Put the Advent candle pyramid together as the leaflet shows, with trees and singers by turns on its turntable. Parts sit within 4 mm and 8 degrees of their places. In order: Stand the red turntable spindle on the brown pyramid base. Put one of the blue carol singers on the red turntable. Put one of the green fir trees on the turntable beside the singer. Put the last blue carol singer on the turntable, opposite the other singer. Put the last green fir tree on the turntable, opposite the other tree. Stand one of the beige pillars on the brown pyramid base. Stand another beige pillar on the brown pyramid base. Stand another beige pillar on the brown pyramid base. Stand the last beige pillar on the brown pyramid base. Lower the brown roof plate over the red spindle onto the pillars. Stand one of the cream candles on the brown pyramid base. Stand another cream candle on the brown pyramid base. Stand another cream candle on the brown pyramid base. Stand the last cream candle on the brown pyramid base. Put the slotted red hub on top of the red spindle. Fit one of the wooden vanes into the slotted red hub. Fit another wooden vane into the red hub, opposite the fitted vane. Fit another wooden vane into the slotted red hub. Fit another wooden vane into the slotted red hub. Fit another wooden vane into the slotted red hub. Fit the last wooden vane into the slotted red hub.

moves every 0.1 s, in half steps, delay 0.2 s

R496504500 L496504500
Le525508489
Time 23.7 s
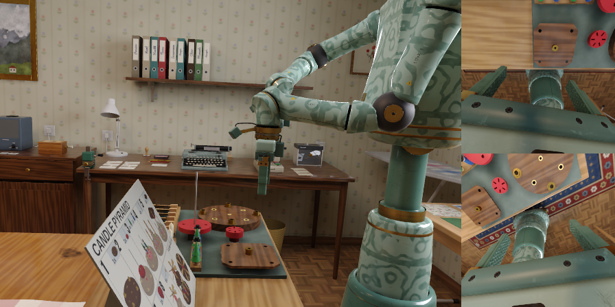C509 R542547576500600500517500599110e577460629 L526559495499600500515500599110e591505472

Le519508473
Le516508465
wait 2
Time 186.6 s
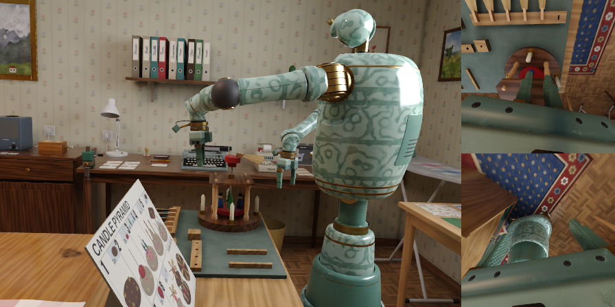C509 R570602682500600500562500578110e621510716 L473571600506600499514500599021e495504539

L427600501501480522500
L434598500501484518500
L445592501500488513500
L462574502
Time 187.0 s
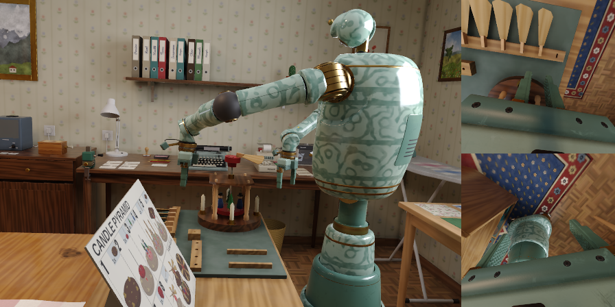C509 R570602682500600500562500578110e621510716 L459588601492600500499500600024e497511545

L476552504
L485530504
L490514502501500503500
hold
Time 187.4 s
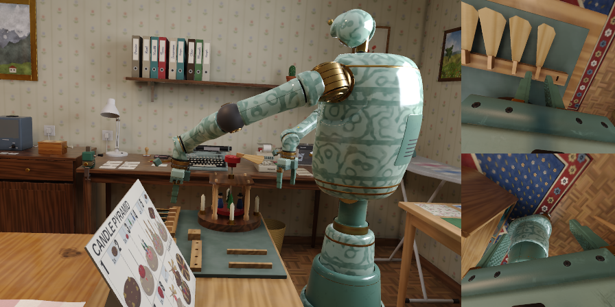C509 R570602682500600500562500578110e621510716 L452603601487599499493500600024e500520555

L492506503
L493510506500500500497
L491524505
L489538504499500502496
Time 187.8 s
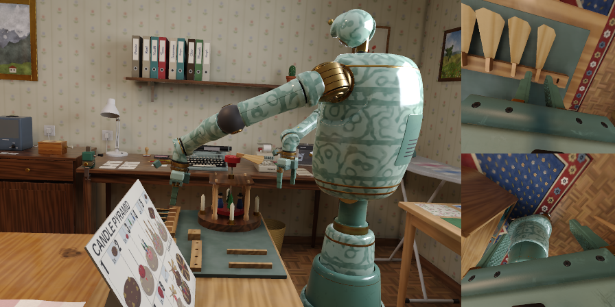C509 R570602682500600500562500578110e621510716 L451604600486599500493499600024e500520555

L490542502
L492538503
L491524505
L491512505500500500483
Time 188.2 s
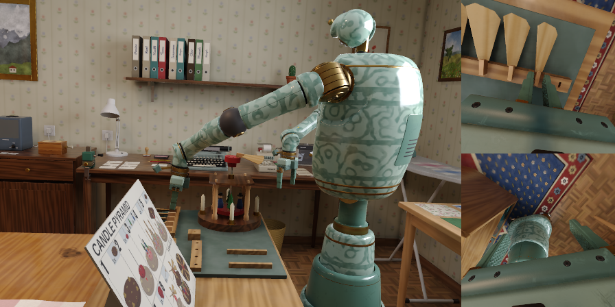C509 R570602682500600500562500578110e621510716 L451610600485599499493500600017e503524559

hold
hold
hold
L491504505
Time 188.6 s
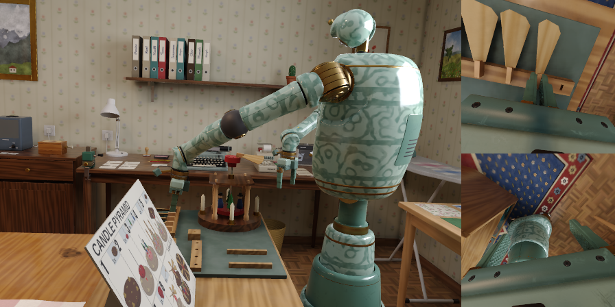C509 R570602682500600500562500578110e621510716 L451611600485599499493500600007e503524559

L491492505
L491480505
L492476503
L494476504
L496476505
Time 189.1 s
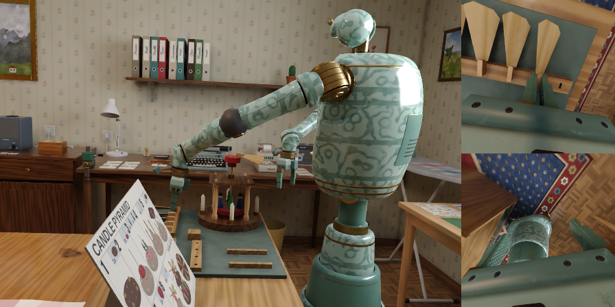C509 R570602682500600500562500578110e621510716 L451608600485599499493500600007e501522556

L499470502
L507446503501506498500
L516422503501512498500e479440422
L530406503499518497500e482434419
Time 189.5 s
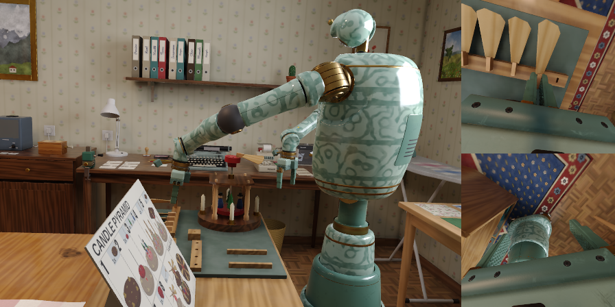C509 R570602682500600500562500578110e621510716 L452602600485599499493500600007e500519553

L541396501499522497500
L546392501499526497500
L551392499499526497500
L555396499499528497500
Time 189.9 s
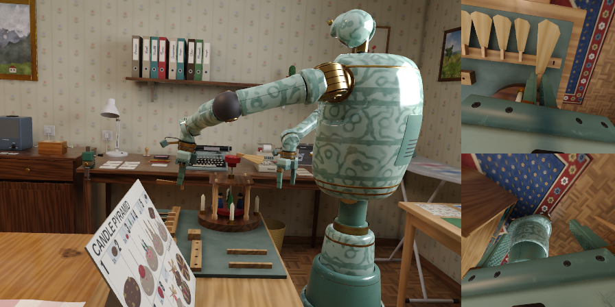C509 R570602682500600500562500578110e621510716 L460578600485599502508499600007e496505537

L559398501499528497500
L564404499497526497500
L572410498496526498500
L574432497498522499500
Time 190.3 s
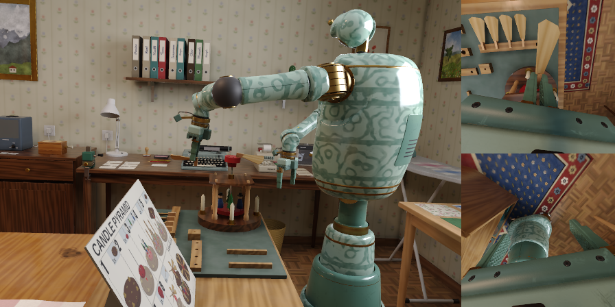C509 R570602682500600500562500578110e621510716 L473556600486599505528499596007e496496529

L575456495499518497500
L571486493499512497500
L567512493499508497500
L553528496
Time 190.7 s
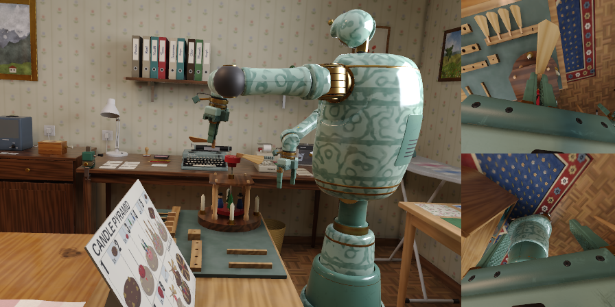C509 R570602682500600500562500578110e621510716 L489542598486599507542500591007e497491524

L534532498
L515522500
hold
L497504503500502500500
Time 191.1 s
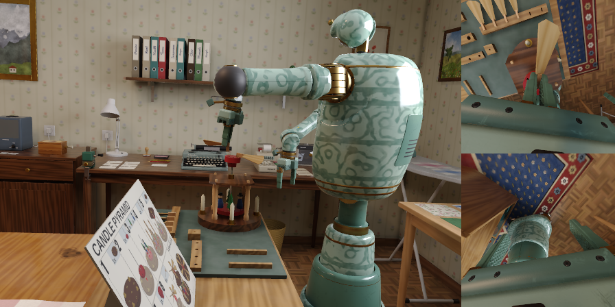C509 R570602682500600500562500578110e621510716 L499547596487599506544500590007e498493523

hold
hold
hold
L497506503504498506500
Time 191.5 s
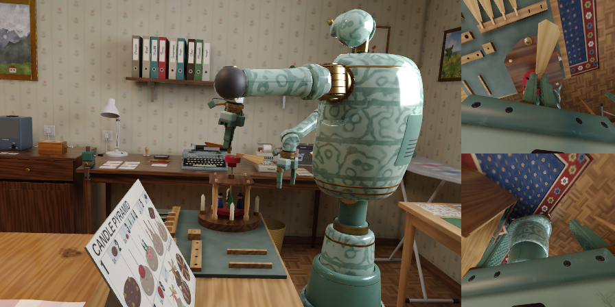C509 R570602682500600500562500578110e621510716 L500547597487599507544500590007e498493523

L497508503505498513500
L497508503504500511500
L497510503
L497512503
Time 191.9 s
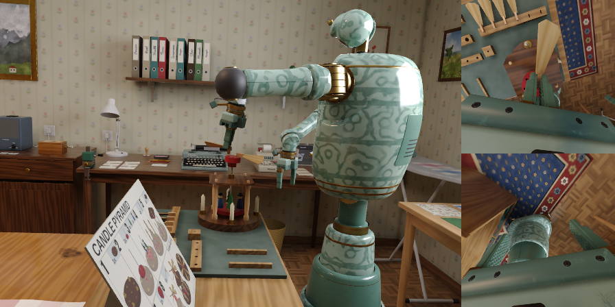C509 R570602682500600500562500578110e621510716 L500548597481598509544500590007e498494523

L497514503
L495514502
L495512502499500497500
L495514502498500495500
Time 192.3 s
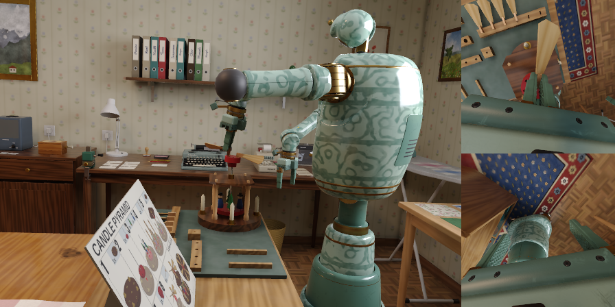C509 R570602682500600500562500578110e621510716 L499550597481598509544500590007e498495522

L494514504498500495500
L494514504498500495500
L497514503
L497510503499500497500
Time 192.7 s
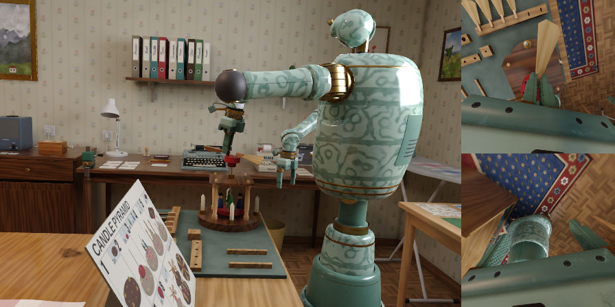C509 R570602682500600500562500578110e621510716 L499553597485599508544500590007e498495523

hold
hold
hold
L497504501500500500510
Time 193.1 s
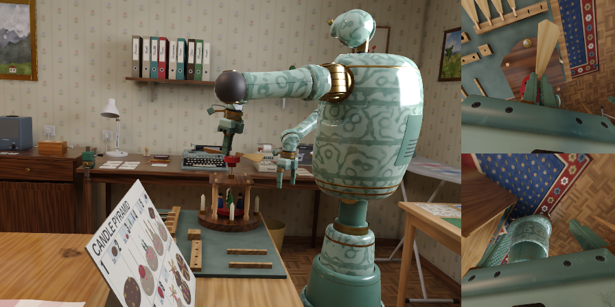C509 R570602682500600500562500578110e621510716 L499553597486599507544500590007e498496523

L497502503500500500507
L497502503
hold
L497496501
L495480502
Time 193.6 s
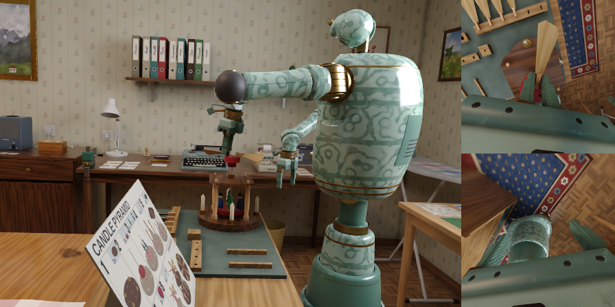C509 R570602682500600500562500578110e621510716 L499553597486599508544500590014e498496523

L485466500
L464464492
L443472485498496499500
L426490479499492497500
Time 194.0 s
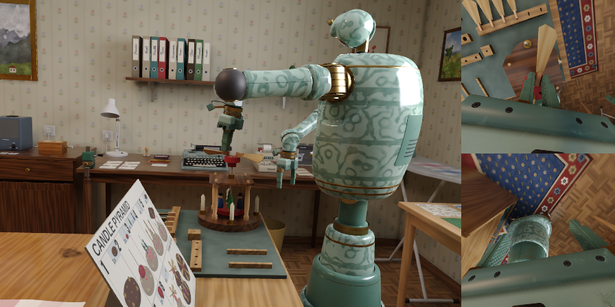C509 R570602682500600500562500578110e621510716 L497548597485599508544499590014e498493522

L416516472497488497500
L414548467498482495500
L414572467498478495503
L420588472498474495500
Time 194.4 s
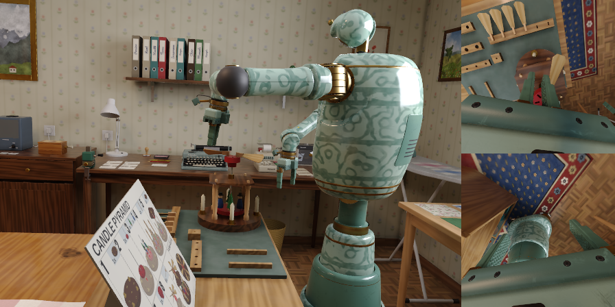C509 R570602682500600500562500578110e621510716 L481547591487599505538500593014e499493520

L429600478497472492505
L435612488497472492500
L443618496498474495504
L450620503500474496500e500538529
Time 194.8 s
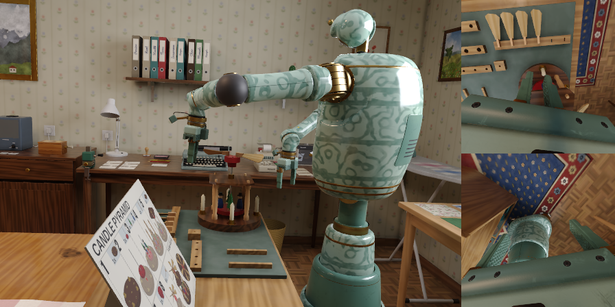C509 R570602682500600500562500578110e621510716 L466566585493600502519500598020e498501525

L456618510500476496500e500540538
L458614514500478496500e503544546
L466602515499482497500
L474578514500488500500
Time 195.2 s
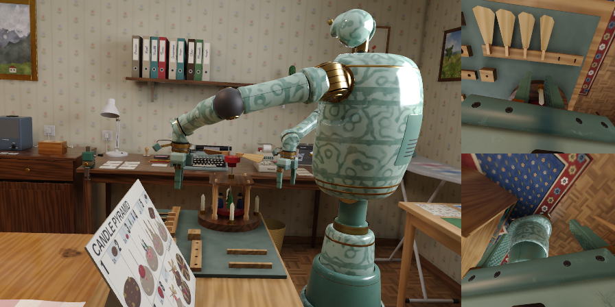C509 R570602682500600500562500578110e621510716 L456590586498600500501500600024e498512539

L482554509502494501500
L489528506
L491512505
hold
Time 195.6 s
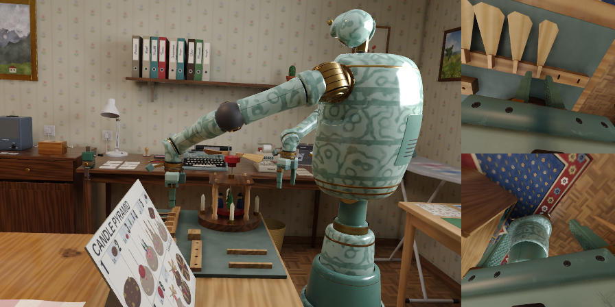C509 R570602683500600500562500578110e621510716 L453603588500600501493499600024e499518548

hold
L489522504498500499496
L489540504498500499493
L491544505
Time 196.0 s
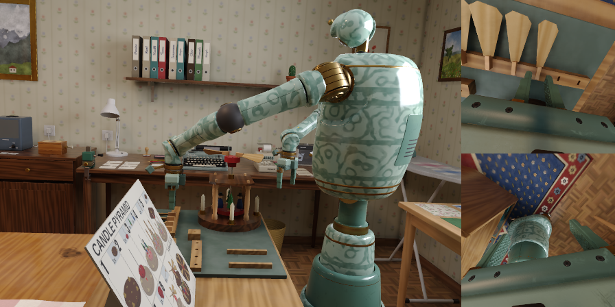C509 R570602682500600500562500578110e621510716 L452604588500600501493499600024e500519549

L490538502499500502500
L490524502
L492514503500500500483
L489508504500500500500
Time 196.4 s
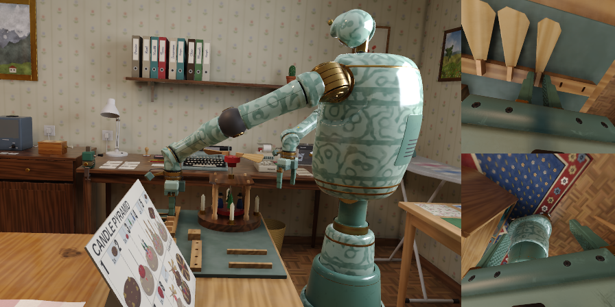C509 R570602682500600500562500578110e621510716 L452611588500600500493500600017e502523554

hold
hold
L489504504
L489492504
L490478502
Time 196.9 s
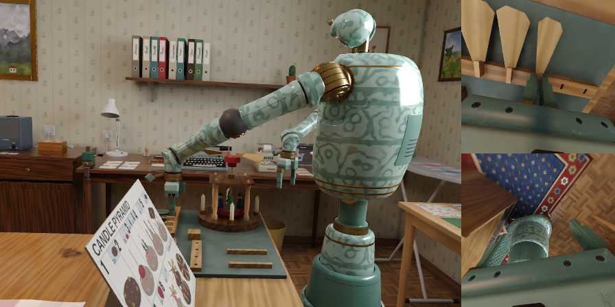C509 R570602682500600500562500578110e621510716 L452612588500600500493500600007e502523554

L492474503500502500500
L492476503500506500500
L492478503500510500500
L493470501499516497500
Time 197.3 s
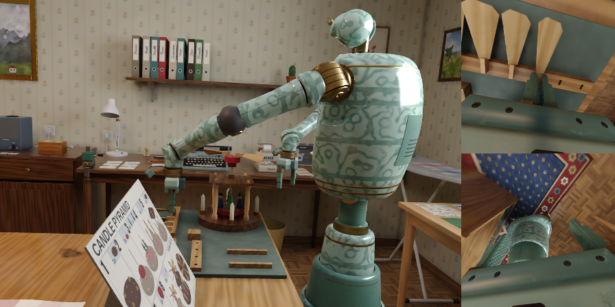C509 R570602682500600500562500578110e621510716 L452607588499600500494500600007e500520550

L491446500499530497500
L491420500500546500500
L493400501500562500500
L497390503499574497500e490434436
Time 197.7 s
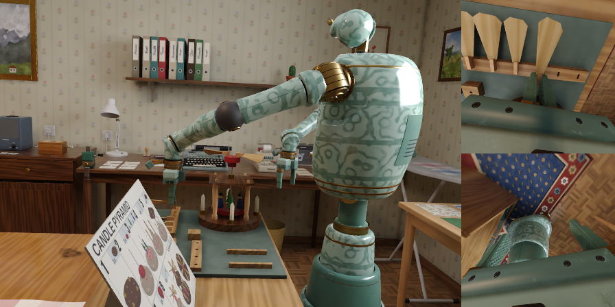C509 R570602682500600500562500578110e621510716 L452596588499600500512500599007e498514543

L503390503499578497500
L508396506499578497500
L518400508499580497500
L527406513499580497500
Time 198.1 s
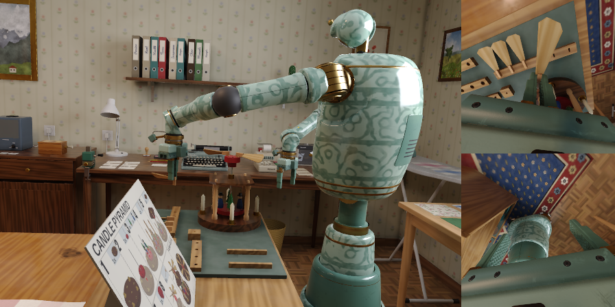C509 R570602682500600500562500578110e621510716 L453572588499600501561500579007e496503535

L543416517499580497500
L557426524498582499500
L572440526498582499500
L581452529499580497500
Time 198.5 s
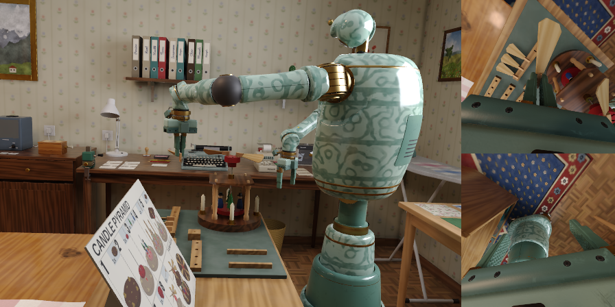C509 R570602682500600500562500578110e621510716 L461552590499600501595500532007e496496530

L591468531499580497500
L599478533499582497500
L608490528499580497500
L613500523499578497500
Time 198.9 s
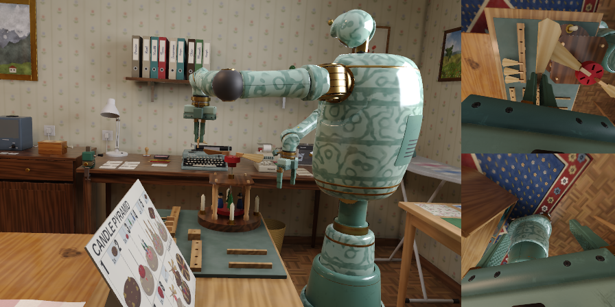C509 R570602682500600500562500578110e621510716 L480542596499600500596501473007e496494529

L609514513499570497500
L597526501499560497500
L566534495499542497500
L535534496499524497500
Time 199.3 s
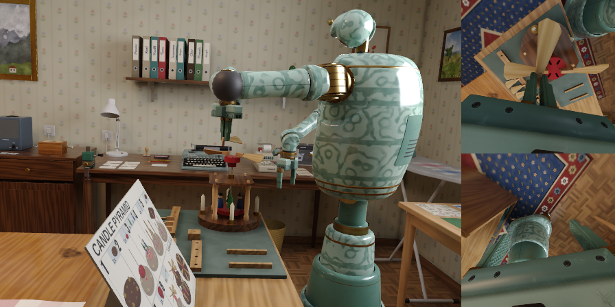C509 R570602682500600500562500578110e621510716 L503542599499600500569501427007e496496529

L513524500499510497500
L504512502501504498500
hold
hold
